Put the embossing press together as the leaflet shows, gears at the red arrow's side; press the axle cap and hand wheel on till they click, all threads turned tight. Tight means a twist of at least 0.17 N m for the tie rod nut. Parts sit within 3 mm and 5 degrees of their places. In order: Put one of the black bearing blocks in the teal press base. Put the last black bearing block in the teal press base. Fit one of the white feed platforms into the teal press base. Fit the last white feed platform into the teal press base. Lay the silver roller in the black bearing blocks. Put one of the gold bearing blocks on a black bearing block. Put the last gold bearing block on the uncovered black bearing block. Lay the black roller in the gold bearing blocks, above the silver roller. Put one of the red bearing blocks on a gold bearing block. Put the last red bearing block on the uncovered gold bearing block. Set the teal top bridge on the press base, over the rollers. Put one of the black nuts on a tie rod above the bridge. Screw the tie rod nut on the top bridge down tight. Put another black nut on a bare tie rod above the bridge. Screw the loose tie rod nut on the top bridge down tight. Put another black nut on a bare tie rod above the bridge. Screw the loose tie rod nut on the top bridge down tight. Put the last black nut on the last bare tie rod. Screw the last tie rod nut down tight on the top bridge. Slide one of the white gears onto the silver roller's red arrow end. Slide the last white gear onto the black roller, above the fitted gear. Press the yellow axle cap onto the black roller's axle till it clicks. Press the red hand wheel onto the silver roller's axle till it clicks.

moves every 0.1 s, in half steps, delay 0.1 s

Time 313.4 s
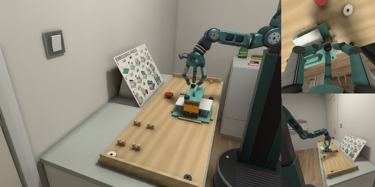C524 R568598490500600500593500537036t500473652i522513652m477513652e650540491

R498498500500414500500
R498500502500414500500t500501500
R498500502500414500500
R498498500498414500500
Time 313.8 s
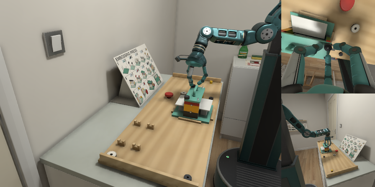C524 R568597490500600501551499586034t500475653i522512652m478513652e641534495

R500504500498434500500
R500518500500470500500
R500520500
R500510500
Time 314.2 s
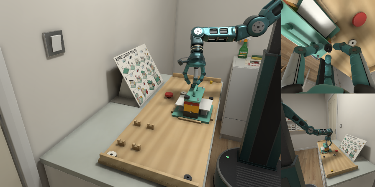C524 R568599490500600500515500599033t500475652i522512652m478513652e635529496

hold
hold
Rt500506500i495497500m504498500
Rt500510500i491495500m509495500
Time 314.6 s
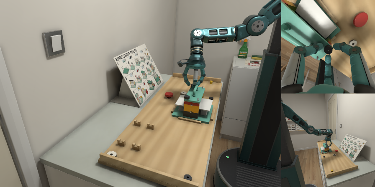C524 R568600490500600500515500599033t500475652i522512652m478513652e634528496

Rt500504498i495497498m504497498
Rt500512494i484491491m516491492
Rt500521488i475485482m524486483
Rt500526485i469482476m529483478
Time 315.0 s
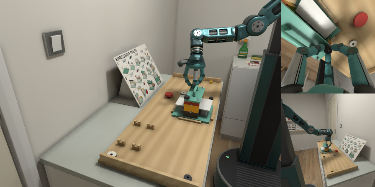C524 R568600490500600500515500599020t500481651i516509651m485509651e634528496

R502498500500520500500t500519490i476486484m523487485
R502498500500554500500
R504498500500578500500t500516491i479488486m521488487
R504498500500584500500t500519489i476486483m524486483
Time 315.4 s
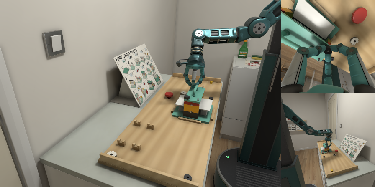C524 R568601490500600500541500591017t500483651i514508651m485508650e641534495

R502498500500586500500t500522487i472484480m527484481
R504498500500586502500t500525485i470482476m530483477
R504498500502586502500
R504498500502588500500
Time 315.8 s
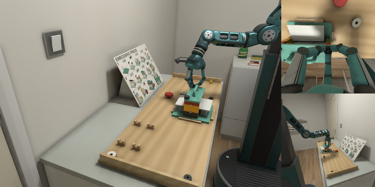C524 R568601490500600500588500548016t500484651i514508650m486508650e650540491

R502498500500568500500
R502496498500532502500
hold
R502498500502502500500
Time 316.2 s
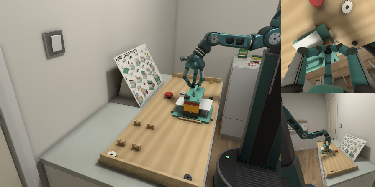C524 R568601490500600499599501512016t500484651i514508650m485508650e652541489

hold
hold
Rt500513493i484490490m516490490
Rt500501500i499500500m501500500
